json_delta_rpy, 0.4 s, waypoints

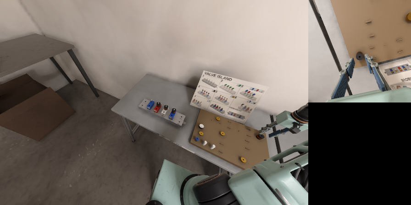R 522 -381 74, 0 0 -100, 9 100 0, 40. Base. Head 24 50. Camera -10 166 694, 59 26 -77, 40 -92 0

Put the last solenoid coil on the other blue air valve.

{"arm": {"position": {"x": 0.5, "y": -0.1, "z": -43.1}}, "base": {"forward": -0.1, "left": -0.2, "turn_left": 0.0}}
